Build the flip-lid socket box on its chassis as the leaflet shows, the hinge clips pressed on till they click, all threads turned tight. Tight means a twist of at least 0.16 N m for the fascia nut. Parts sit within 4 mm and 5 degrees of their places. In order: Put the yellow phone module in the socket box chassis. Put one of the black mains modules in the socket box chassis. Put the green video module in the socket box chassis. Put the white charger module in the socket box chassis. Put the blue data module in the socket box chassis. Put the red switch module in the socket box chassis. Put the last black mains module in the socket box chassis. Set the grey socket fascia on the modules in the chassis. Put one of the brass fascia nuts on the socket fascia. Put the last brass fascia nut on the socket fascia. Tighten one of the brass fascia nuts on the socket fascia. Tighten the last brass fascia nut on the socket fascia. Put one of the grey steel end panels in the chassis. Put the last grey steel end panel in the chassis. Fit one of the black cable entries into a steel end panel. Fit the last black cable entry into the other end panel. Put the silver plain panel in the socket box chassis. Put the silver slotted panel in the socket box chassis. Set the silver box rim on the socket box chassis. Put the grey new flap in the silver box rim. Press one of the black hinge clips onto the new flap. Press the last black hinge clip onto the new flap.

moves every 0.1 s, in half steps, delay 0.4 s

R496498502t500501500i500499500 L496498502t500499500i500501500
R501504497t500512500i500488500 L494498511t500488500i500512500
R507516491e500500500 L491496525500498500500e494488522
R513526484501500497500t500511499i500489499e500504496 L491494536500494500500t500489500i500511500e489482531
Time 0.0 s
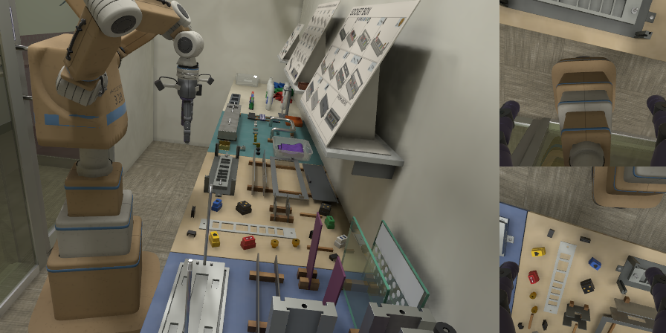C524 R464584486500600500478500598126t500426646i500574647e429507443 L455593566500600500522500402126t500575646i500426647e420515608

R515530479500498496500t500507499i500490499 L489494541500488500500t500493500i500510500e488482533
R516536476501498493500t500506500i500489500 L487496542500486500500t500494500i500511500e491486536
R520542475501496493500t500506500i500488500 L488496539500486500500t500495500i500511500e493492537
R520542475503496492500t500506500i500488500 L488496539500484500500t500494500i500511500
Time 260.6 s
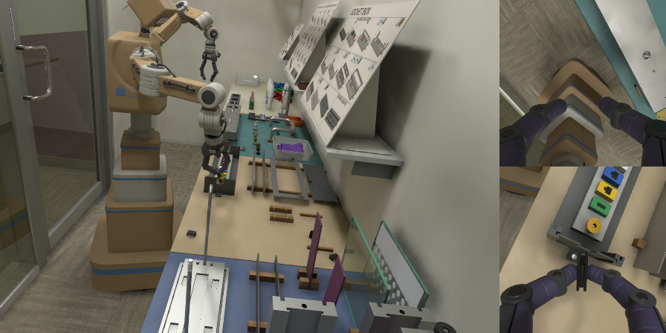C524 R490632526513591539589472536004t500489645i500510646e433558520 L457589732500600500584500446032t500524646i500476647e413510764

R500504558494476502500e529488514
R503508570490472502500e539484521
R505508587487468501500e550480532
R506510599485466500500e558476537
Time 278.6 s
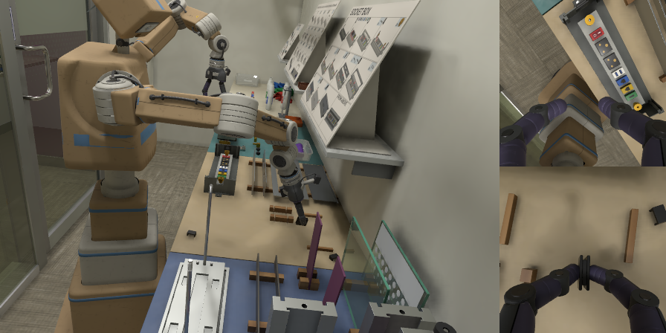C524 R559642474538592509502509400004t500490646i500511646e498554431 L476589592500600500585500447032t500524646i500476647e432510624

R462480502510558524500
R462480502508560525500e504482520
R461480501506560526500e502466525
R466480501503560523500e501468530
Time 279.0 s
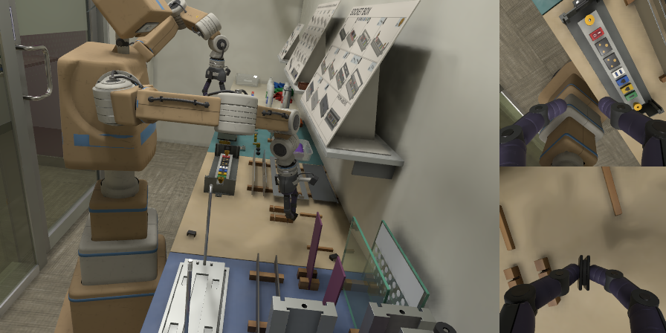C524 R550638474524597508459517411004t500490646i500511646e498553432 L476589592500600500585500447032t500524646i500476647e432510624

R465482499501560523500e501478530
R463480500499560524500e500474532
R463480500496560523500e499476530
R463482500494560522500e500484532
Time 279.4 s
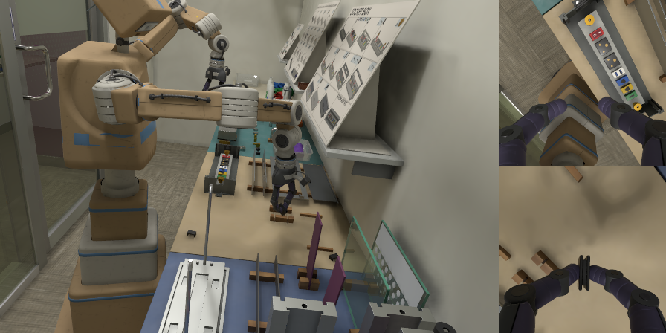C524 R542634475510599507423512437004t500490646i500511646e498549434 L476589592500600500585500447032t500524646i500476647e432509624

R463482500492560523500e500490528
R463482500490560523500e500490528
R461482501487560522500e499488530
R461482501485558521500e499488529
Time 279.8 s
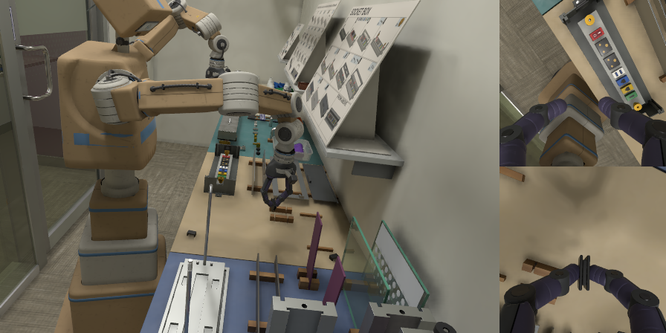C524 R535631475495600505403497477004t500490646i500511646e498543439 L476590592500600500585500447032t500524646i500476647e432509624

R459484499483560522500e498488527
R459484499482558520500e498490527
R456484498480558521500e498490527
R456486498479556522500e498494522
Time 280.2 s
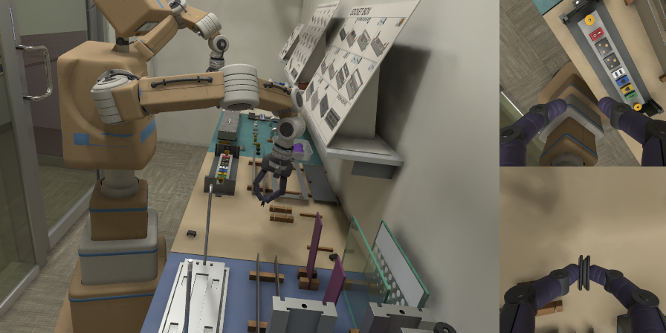C524 R527628475481598503404481521004t500490646i500511646e498540443 L476589592500600500585500447032t500524646i500476647e432509624

R454486497476556521500e500498522
R450490499473556519500e500500515
R447496498471554520500e500502506
R451508496474544517500e503510507
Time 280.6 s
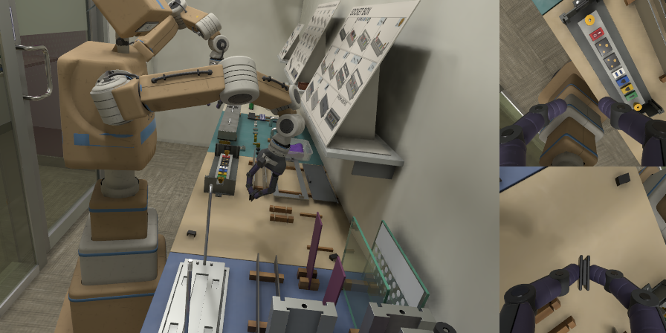C524 R519625475467595501425473561004t500490646i500511646e497537446 L476590592500600500585500447032t500524646i500476647e432510624

R457520496480536515500e506520500
R471528497489522509500
R482530499495510504500
R491520499498502501500
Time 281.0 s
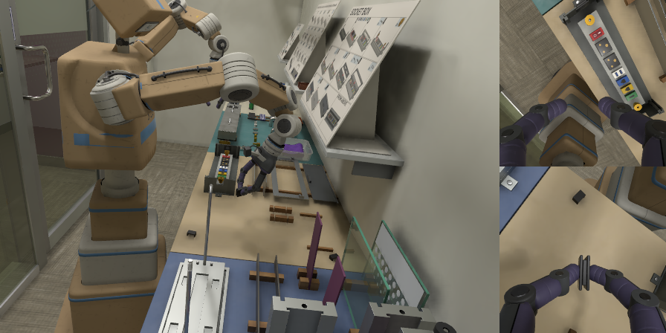C524 R509623475455589500459479589004t500490646i500511646e497537447 L476590592500600500585500447032t500524646i500476647e432510624

hold
hold
hold
hold
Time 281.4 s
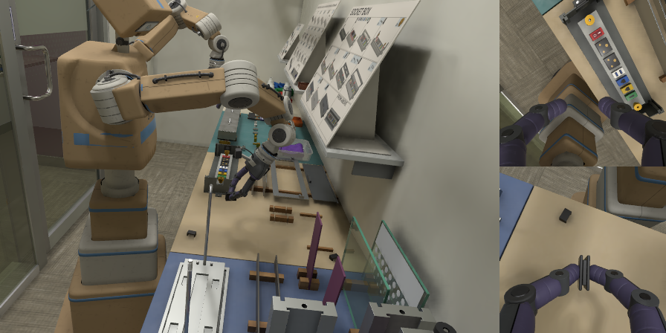C524 R503628474448586500478487597004t500490646i500511646e498541446 L476589592500600500585500447032t500524646i500476647e432509624

hold
B501505497
B504515492
B507527486
B510538481
B512547477
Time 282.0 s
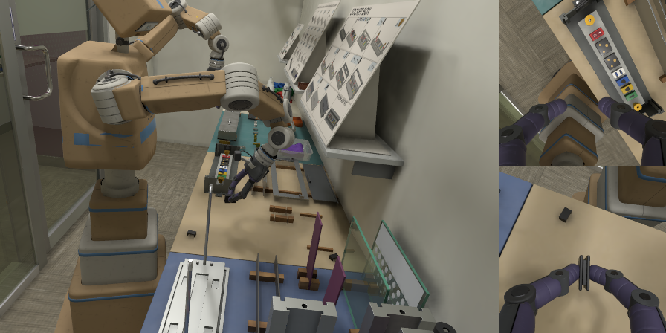C524 R503629474448586499477487597004t500490646i500511646e498542446 L476589592500600500585500447032t500524646i500476647e432509624

B514554473
B516560470
R497498497 B518565467
B518565467
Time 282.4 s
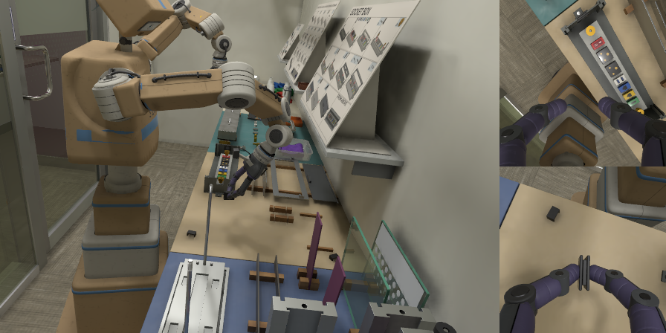C524 R502629481448586501481487597004t500490646i500511646e496542454 L479589600500600500583500444032t500524646i500476647e436510634

B517564468
B517563468
B515558471
B514551475
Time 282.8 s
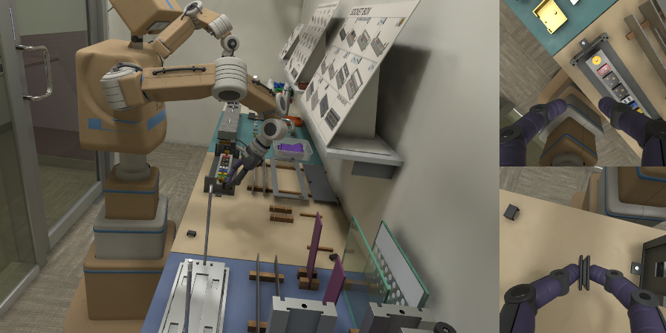C524 R499629499449586506490487599004t500490646i500511646e491542471 L487589619500600500578500437032t500524646i500476647e447510656

B511541480
B508531484
B505520489
B502509496
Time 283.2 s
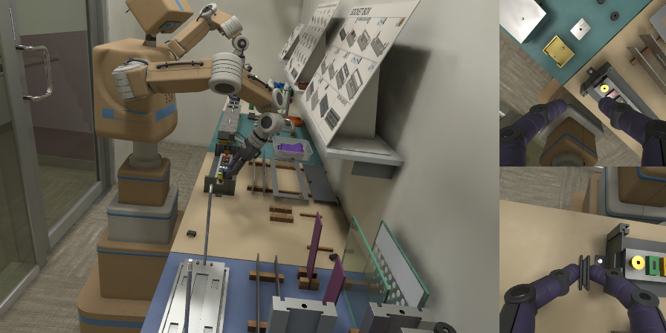C524 R499629517449586510499487599004t500490646i500511646e488542490 L498590638500600500572500430032t500524646i500476647e461509678

hold
hold
hold
hold
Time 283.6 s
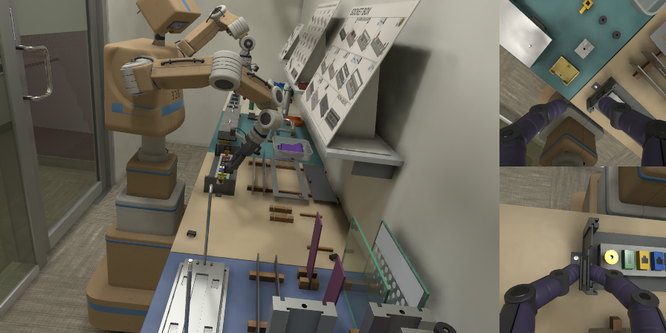C524 R499629527450586513503487599004t500490646i500511646e487542500 L504590648500600500568500427032t500524646i500476647e470509689

R488500507
R477502513
R472508516
R472516516
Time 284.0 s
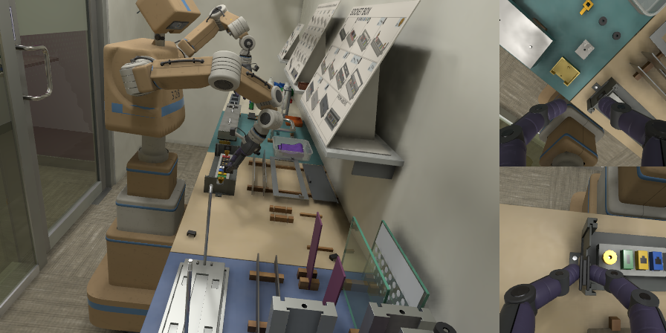C524 R499629527450586513503487599004t500490646i500511646e487542501 L504589648500600500568500427032t500524646i500476647e470509690

R476524514
R481524512
R490514506
R494504502
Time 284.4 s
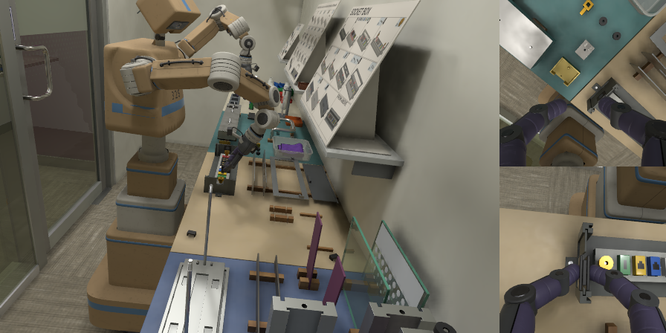C524 R496630529450586513503487599004t500490646i500511646e487542498 L504589648500600500568500427032t500524646i500476647e470509690

hold
hold
R497504499493502499500
R497510499488502496500
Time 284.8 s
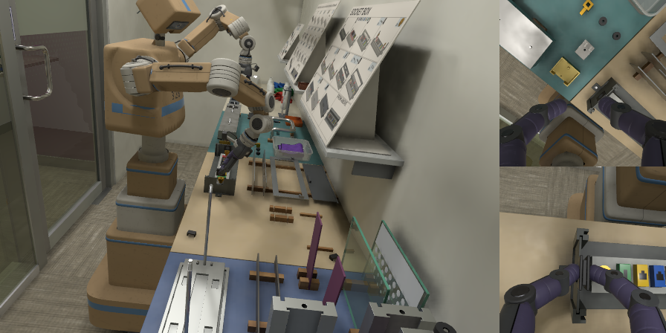C524 R492635532450586513503487599004t500490646i500511646e487546497 L504590648500600500568500427032t500524646i500476647e470509690

R496514500490500497500
R496514500
hold
hold
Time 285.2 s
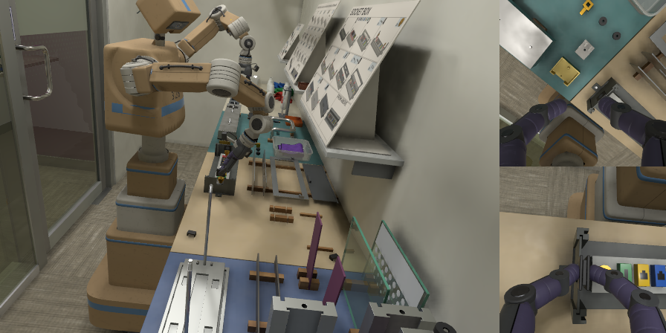C524 R493636531450586511504489599004t500490646i500511646e487546497 L504589648500600500568500427032t500524646i500476647e470509690

R498498501
hold
R498500501
R497510499
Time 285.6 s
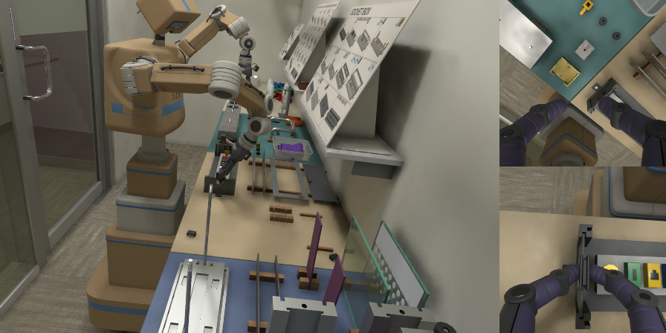C524 R492639531451587508504493600004t500490646i500511646e488548499 L504590648500600500568500427032t500524646i500476647e470509690

R496520500
R496522500
R498518501
R498510501
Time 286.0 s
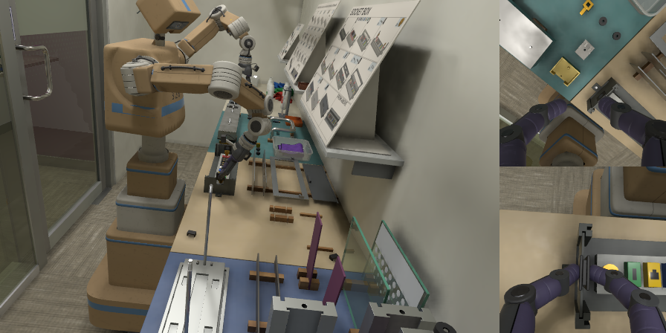C524 R492639531451587508504493600004t500490646i500511646e488548499 L504589648500600500568500427032t500524646i500476647e470509690

hold
hold
hold
Rt500508496i500488495
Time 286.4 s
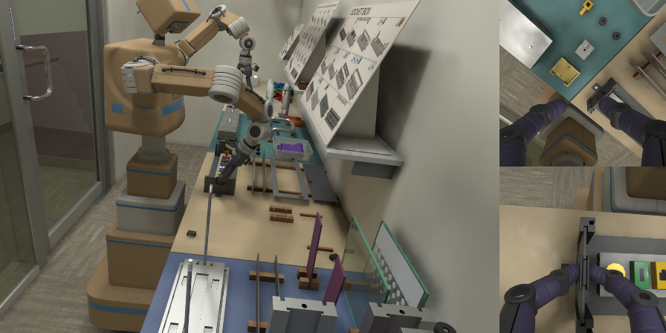C524 R492644531451587508504493600004t500490646i500511646e489551499 L504589648500600500568500427032t500524646i500476647e470509690

Rt500501500i500499500
Rt500498500i500502500
Rt500496500i500504500
R497498499t500493500i500505500
Rt500493500i500506500
Rt500496500i500503500
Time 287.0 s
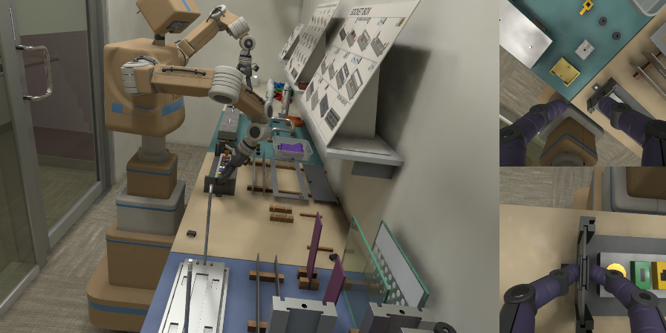C524 R492644531451587508504493600005t500490646i500512646e489551499 L504589648500600500568500427032t500524646i500476647e470509690

Ri500501500
R498490501
R500478500
R502468499
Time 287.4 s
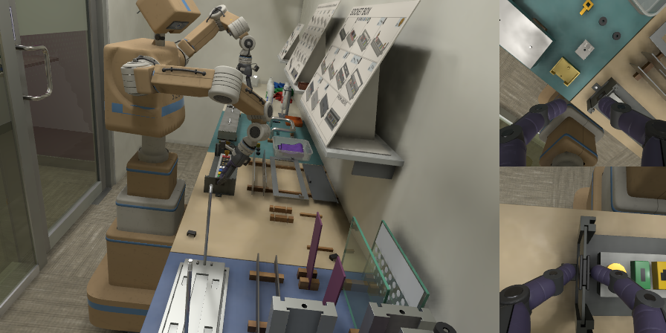C524 R492644531451587508504493600017t500483646i500517646e489551499 L504589648500600500568500427032t500524646i500476647e470509690

R504464498
R502472499
R500484500
hold
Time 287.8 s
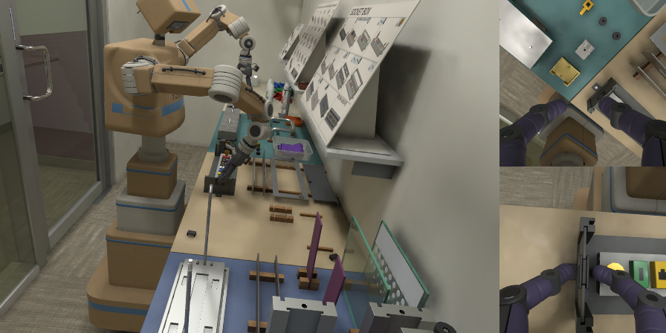C524 R493643531451587508504493600020t500482646i500518646e489550499 L504590648500600500568500427032t500524646i500476647e470509690

hold
hold
R500486504502498499500t500502499i500497499
R505474513506494498500t500506498i500492497
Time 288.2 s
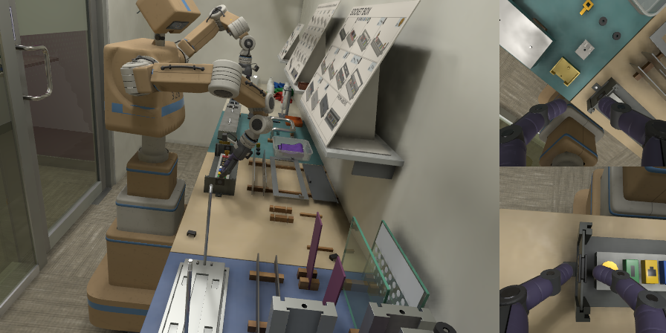C524 R494637531451587508504493600019t500482646i500518646e488547499 L504589648500600500568500427032t500524646i500476647e470509690

R514468524512484493500t500502499i500497499
R522470534521472487500t500505499i500493498
R528474543527462481500t500497501i500504502
R532480547530456477500
R533484549531452476500i500505502e499478520
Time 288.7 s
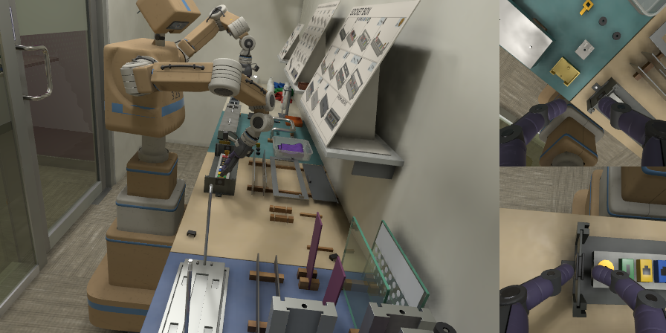C524 R494635532452587509502491600015t500484645i500516645e488545500 L504589648500600500568500427032t500524646i500476647e470509690

R533488549531450475500i500502501e500484517
R532490547528450474500e500488511
R531494544526452472500
R531496544523452471500
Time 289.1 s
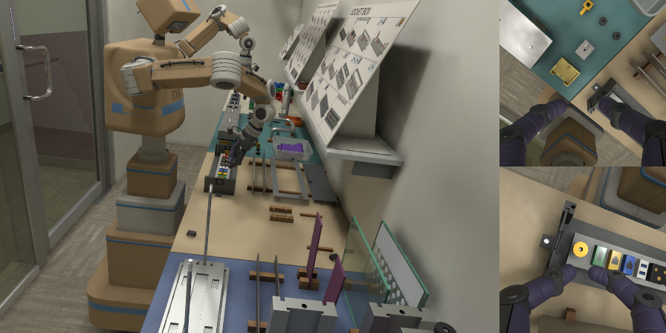C524 R501630541460591513475476594013t500484645i500514646e488541502 L504589648500600500568500427032t500524646i500476647e470509690

R531496546522452469500
R530498546522450469500
R530502546520450468500
R533508549517450467500
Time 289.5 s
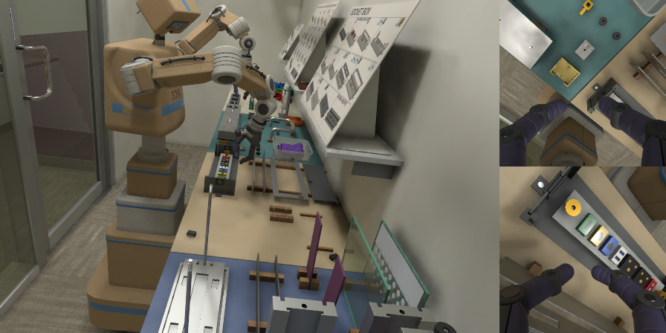C524 R508629551471594519438467571017t500483645i500517647e488538505 L504590648500600500568500427032t500524646i500476647e470509690

R535512548515452468500
R531516546512458471500
R527520539508468477500
R520524529505480485500
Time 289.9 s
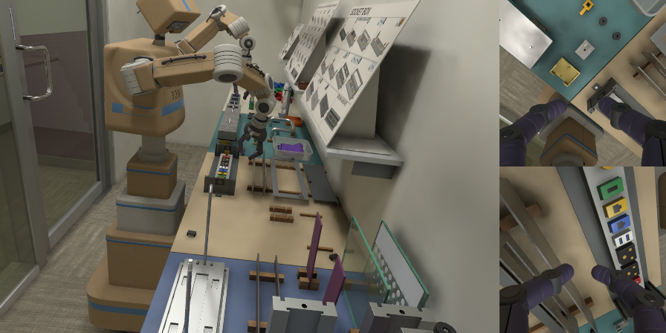C524 R516629561484595525411475538017t500483645i500517647e488537508 L504590648500600500568500427032t500524646i500476647e470509690

R511524517503492492500
R503516507
hold
hold
